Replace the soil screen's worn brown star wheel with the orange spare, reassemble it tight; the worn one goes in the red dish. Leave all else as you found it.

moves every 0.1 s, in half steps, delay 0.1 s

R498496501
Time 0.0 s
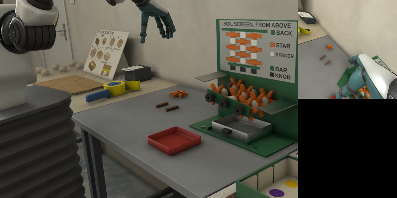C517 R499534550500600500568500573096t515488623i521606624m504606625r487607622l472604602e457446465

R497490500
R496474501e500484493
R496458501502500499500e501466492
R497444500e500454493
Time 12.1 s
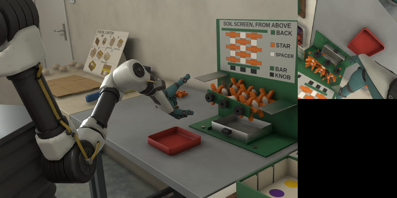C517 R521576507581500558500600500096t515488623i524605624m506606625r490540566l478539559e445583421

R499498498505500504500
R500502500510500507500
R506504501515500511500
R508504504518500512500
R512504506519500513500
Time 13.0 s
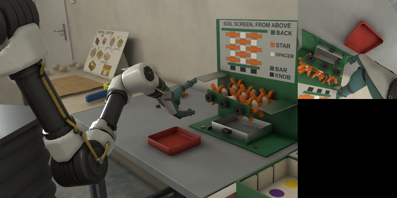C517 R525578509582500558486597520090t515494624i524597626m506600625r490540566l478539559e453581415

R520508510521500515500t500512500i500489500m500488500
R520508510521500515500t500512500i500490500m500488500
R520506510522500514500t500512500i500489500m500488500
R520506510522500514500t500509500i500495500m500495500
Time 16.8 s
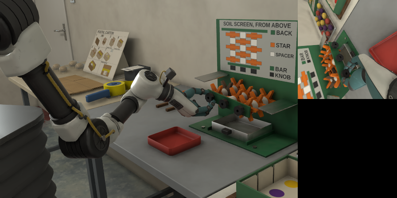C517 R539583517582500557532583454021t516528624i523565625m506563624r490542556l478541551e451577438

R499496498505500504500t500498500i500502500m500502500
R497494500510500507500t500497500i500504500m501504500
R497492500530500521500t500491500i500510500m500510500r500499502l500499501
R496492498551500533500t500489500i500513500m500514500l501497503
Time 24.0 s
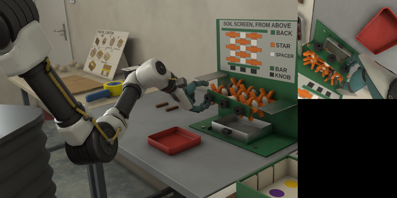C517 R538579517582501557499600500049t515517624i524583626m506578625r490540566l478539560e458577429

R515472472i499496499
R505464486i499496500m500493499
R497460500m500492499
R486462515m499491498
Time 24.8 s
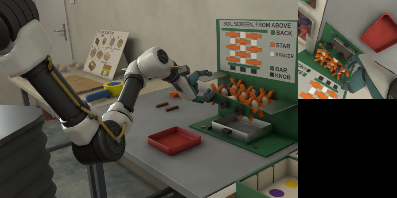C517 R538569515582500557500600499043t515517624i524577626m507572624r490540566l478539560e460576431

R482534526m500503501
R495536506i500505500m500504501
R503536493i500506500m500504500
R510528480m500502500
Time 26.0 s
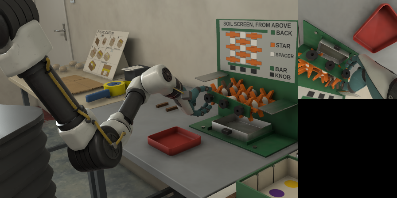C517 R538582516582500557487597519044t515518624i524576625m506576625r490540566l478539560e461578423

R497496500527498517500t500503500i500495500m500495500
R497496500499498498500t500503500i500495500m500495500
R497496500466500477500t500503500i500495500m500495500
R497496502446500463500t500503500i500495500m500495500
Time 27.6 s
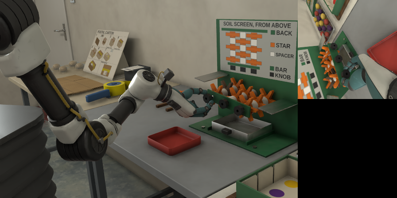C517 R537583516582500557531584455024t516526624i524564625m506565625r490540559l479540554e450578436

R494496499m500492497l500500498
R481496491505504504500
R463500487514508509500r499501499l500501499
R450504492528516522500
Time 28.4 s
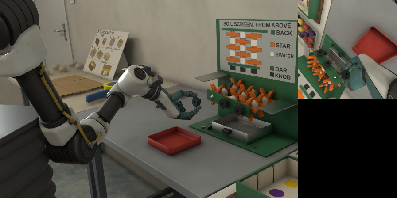C517 R526585514589506545506597475024t515526624i524564625m506564626r490542557l478542551e443579437

R447510509544532547500
R447510509542534548500
R448510510539534551500
R449508512536536553500
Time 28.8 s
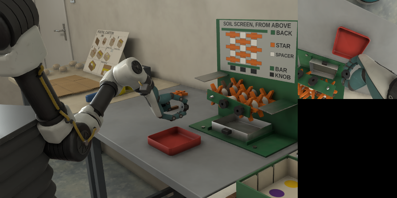C517 R516589515592525529472596508024t515526624i524564625m506564626r490542556l478542551e440578441

R449510512533536553500t502516496r500501499
R451510511530536555500t502518495i499492497m500491496
R451512508528536556500t502515496i499493498m500492497
R453512510525536558500t502516496
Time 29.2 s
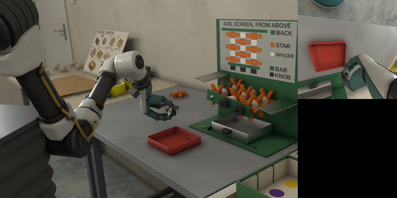C517 R506593517584552516446575538024t515526624i524564625m506564625r490543556l478542551e441577443

R453514510521536559500t502518495i498492498m499491497
R453514510516534560500t501520494i498491497m499490496
R453516510512534561500t502521494i498490497
R454518511510532562500
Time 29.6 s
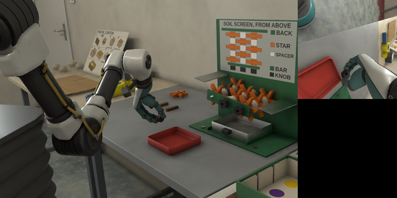C517 R496597519559580508434543562023t516526624i524564625m506564625r490543556l478542551e447576441

R454520511506530563500
R457524509502528560500
R461526508498524556500
R470532507499516543500
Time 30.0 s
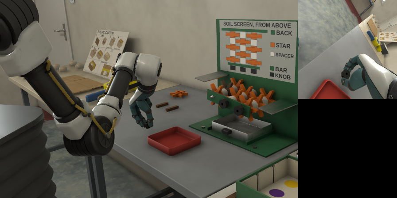C517 R485602521522598502437513577023t516526624i523564625m506564625r490543556l478542551e455575438

R479534505500510527500t501517495i499491497m500491496
R488530501499506513500t500515496i499492498m500492497
R494522499t500511497i499495498m500495498
R497512500500502500500t500504499i500498499m500498499
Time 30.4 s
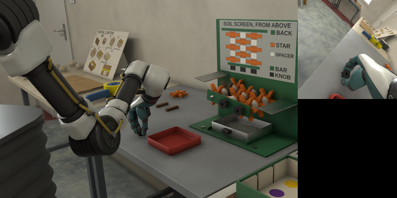C517 R481609522500600499443501582023t516526624i524564625m506564625r490543556l478542551e458575436

R497502500502504499500t500499500i500501500m500501500
R497498500t500497500i500503500m500503500
Rt501496500i500505500m500505500
Rt500493500i500509500m500510500r500498504l500499502
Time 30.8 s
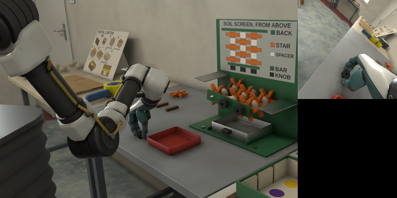C517 R480611522500600500445500583028t515523624i524566625m506566625r490543556l478542551e457576436

Rt500497500m500507500l501498505
Ri500504500r500498507l500499504
R499484498r500500504
R499466498r500500504l500500502
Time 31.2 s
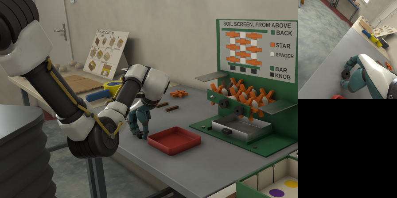C517 R480611522500600500445500583041t516519624i524574625m506574625r490541561l479540555e457576436

R511450492505498489500t499500500
R534446483509496471500r500500502l500500502
R555452470513492453500m501500500r500500502l500500502
R570458464515488442500
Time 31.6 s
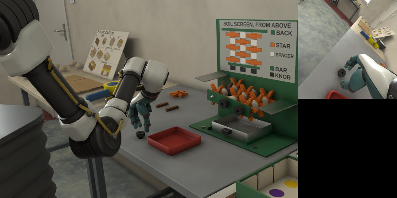C517 R484604520508600503444502583041t515519624i524574625m506574625r490541565l478540557e459575434

R575464461515484435500r500499501
R577468464512482432500l501499501
R576472465510478431500
R576476465507476431500
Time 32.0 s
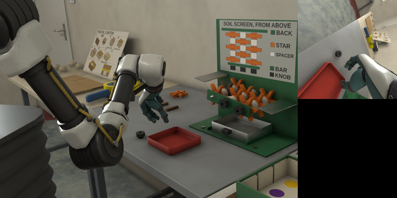C517 R500596514547587516440519578041t515519624i524574625m507574625r490540566l478540559e460577425

R576478465502474432500
R577480467500472431500
R577480469498470432500
R577482469496470434500
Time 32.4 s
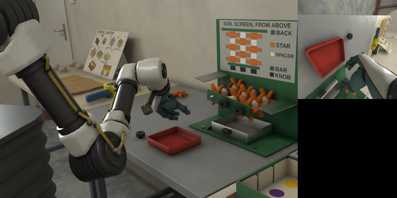C517 R517591508577556530442544568041t515519624i524574625m507574625r490540566l479539560e463577413

R578484471495470435500
R579486473493468436500
R576486479493470443500
R572488487495476452500
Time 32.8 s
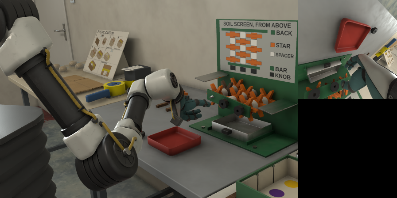C517 R534587503586519546455570555041t515519624i524574625m507574625r490540566l479539560e471573399

R560490501497484468500t500505500i500496500m500495500
R544494513497492482500
R526494516499498496500i500496500m500495500
R510498510501500502500t500504500i500496500m500495500
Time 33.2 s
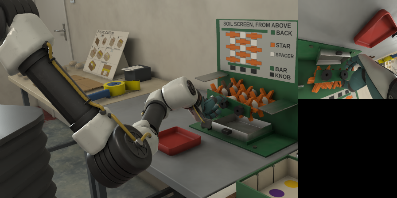C517 R546584503582500557467581548034t515522624i524571625m507571625r490540566l479539560e477569396

R502496503504500502500i500496500m500495500
R497498500t500503500i500496500m500495500
R497498500501500502500t500499500i500496500m500497500
R497498500t501509498i499496499m499495498
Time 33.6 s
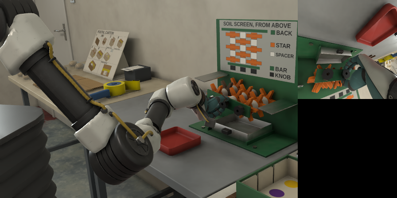C517 R548584504582500557466580549026t515525624i524567625m507566626r490540566l479539560e477569398

Rt503531489i498487496m499485493r500500498l500500498
R499496498496500498500t507548475i497478491m499477488r500500497
R497496500477500485500t508551470i496474489m499475486r500500497l501500497
R498498497456500470500m496474486r500500497
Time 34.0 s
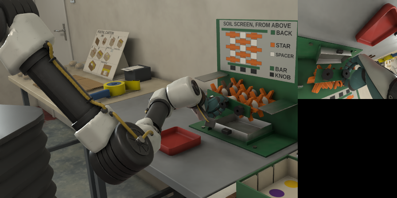C517 R548584504582500557466580549022t514528624i524565625m509564625r490540565l479539558e478568398

R498498497445500461500r500500497l501501497
R497498500441500459500i503472488r500500497
R497498500438502458500t504548471i504471487m500476487r500500497l500500498
R498498497438502458500t503548471i499472488m499477487r500500497l500500498
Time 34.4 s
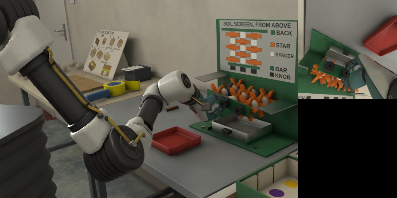C517 R548584505582500558487597519021t519529624i521566625m506562625r491540561l479540555e471573408

R499498496441502459500i493475489l500500498
R499498496441500459500
R499496496441500459500r499501499l500501499
R498496497445500461500i501472488
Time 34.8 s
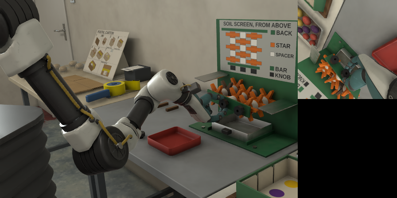C517 R548585504582500557515596478021t514529624i519566625m506562624r491540558l479540552e463577421

R498494497463502473500
Rr500501499l500501499
hold
R499492496i496474489r500501499
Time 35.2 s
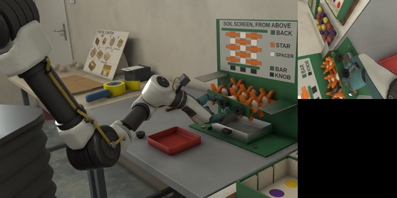C517 R548585505582500557532583454020t513529623i524565625m507562624r490541557l479541552e459578426

hold
Rt505528489i501486495m499487494
R499494498504500502500t500501500i504497500m501500500
R498494497505500504500t500498500i503501500m501502500
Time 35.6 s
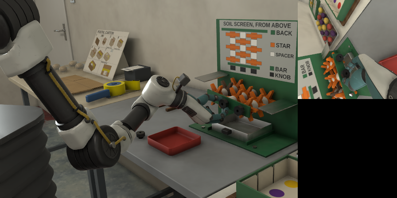C517 R548585504582500557532583453021t513529624i519566625m506563624r490541556l478542551e459578426

R499492496508500504500t500497500i502504500m500504500
R499492498521500512500t501490500i502510500m500510500r500499502l500499501
R497492500542500527500t502487500i501512500m500514500r500497503l501497503
R496492498558500539500t502491500i500506500m500510500r500499506l500498505
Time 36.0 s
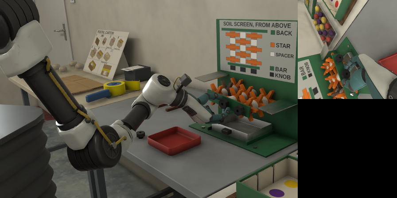C517 R548584504582500557528587459032t512523624i524571625m507569625r490541557l478541551e460578425

R496490498563500543500t502498500m499503500l500499503
R489488508550500535500t501502500r500500503l500500502
R477484529528498519500i500499500r500500502l501500502
R471476538r500500502
